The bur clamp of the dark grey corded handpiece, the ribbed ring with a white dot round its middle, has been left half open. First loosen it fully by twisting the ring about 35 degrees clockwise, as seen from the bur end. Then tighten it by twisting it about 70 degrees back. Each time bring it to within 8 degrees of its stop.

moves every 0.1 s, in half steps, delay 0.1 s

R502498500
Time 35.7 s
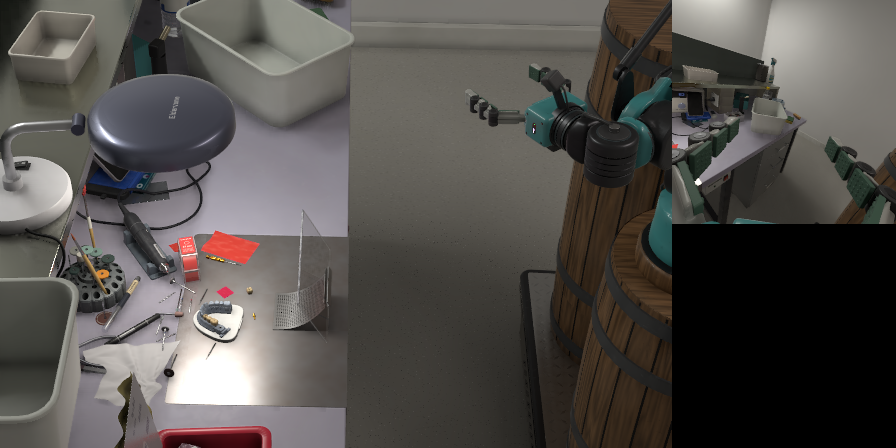C540 R570742625448507585585495553116

R493502503496500499500
R477506503492498498500
R456512502488496497500
R440518503483494494500
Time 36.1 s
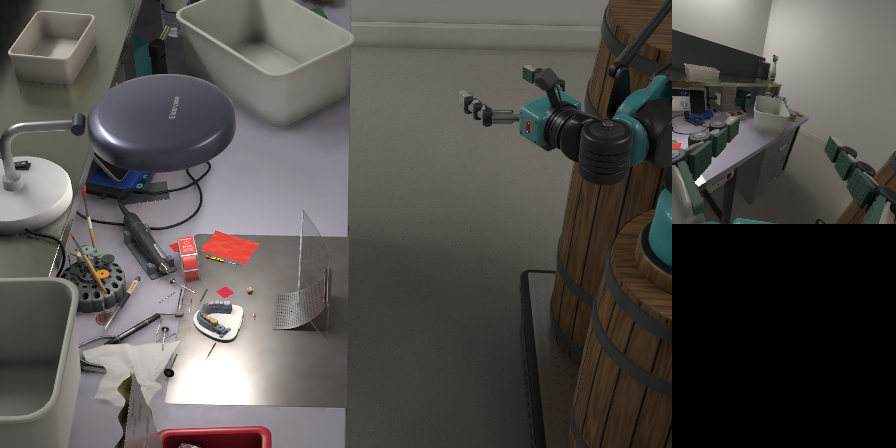C540 R565744625447512584584496554116

R423522505477494493500
R408528506471492491500
R399532503467490490500
R399534503467490490500
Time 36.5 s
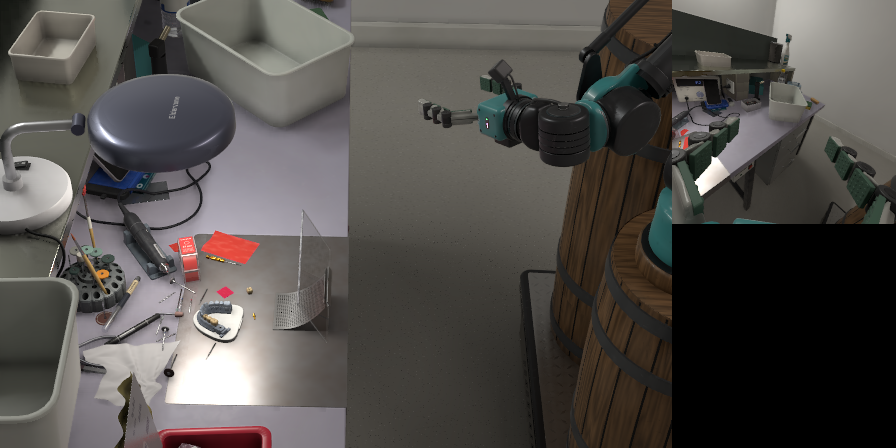C540 R546750626444531577581502558116

R399534503467490490500
R399534503467490490500
R399534503467490490500
R399534501467490490460
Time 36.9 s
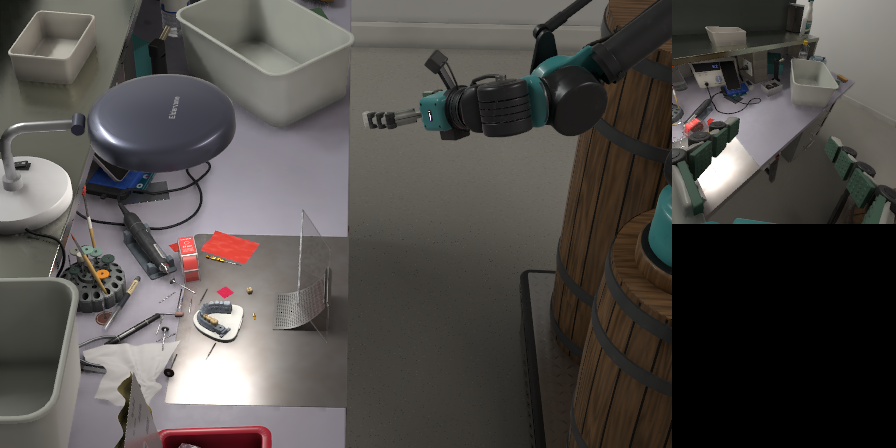C540 R524758627443551564579510561116

R399536501467490490460
R399536501467490490460
R399536501467490490500
R400536499467490490460
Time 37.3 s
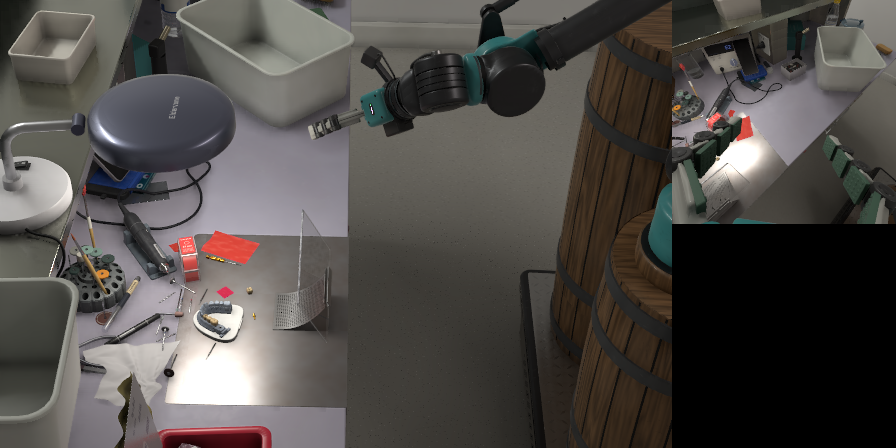C540 R502766627445569547576518562101

R400536499469490493460
R402538500469490493460
R402540498467490490465
R402540498467490490500
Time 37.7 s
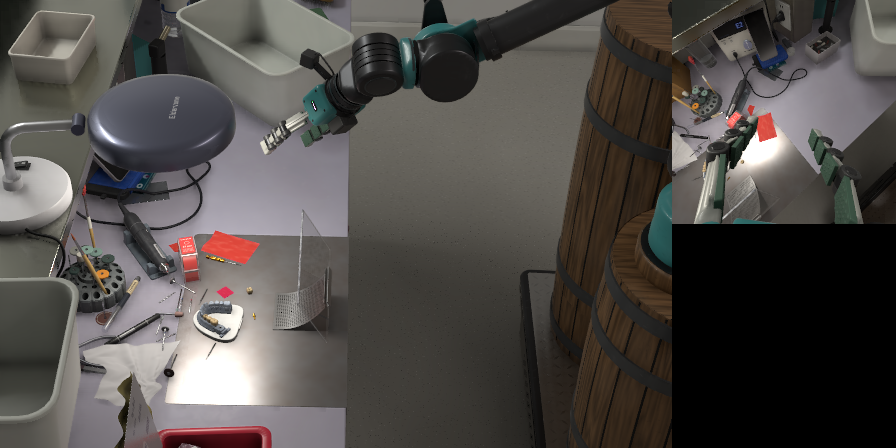C540 R481775627448581526574527562072

R402542498467492490500
R402542496467492490500
R403544494467490492500
R405546495467490492500
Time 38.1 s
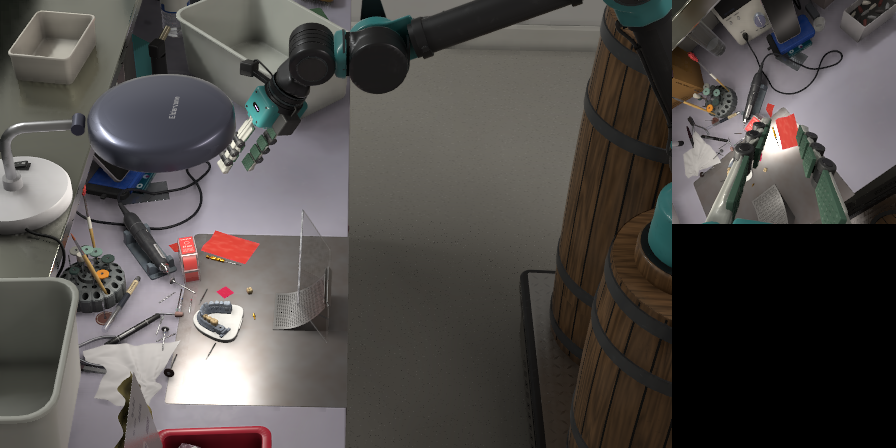C540 R460785626453588503572536559040

R407548495467490490500
R407550493467492490500
R418546491469492493500
R432540493475492494500
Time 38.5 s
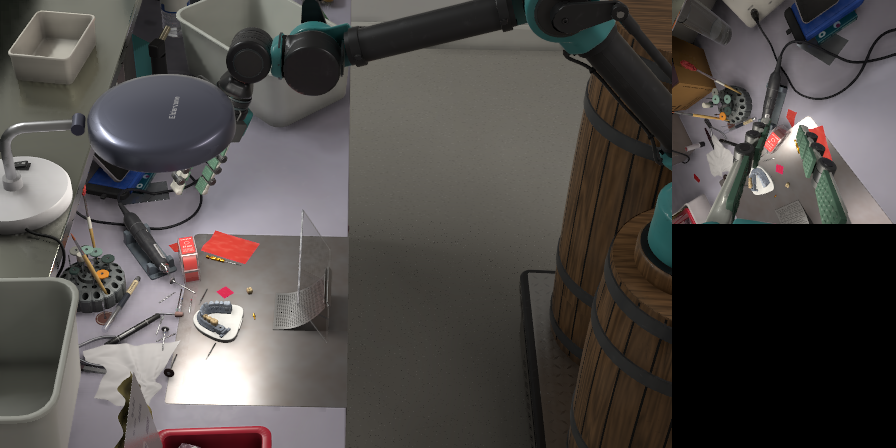C540 R440796624460589480572544554040

R448530492481494496500
R463524493484496496500
R476516497488498497500
R486508499
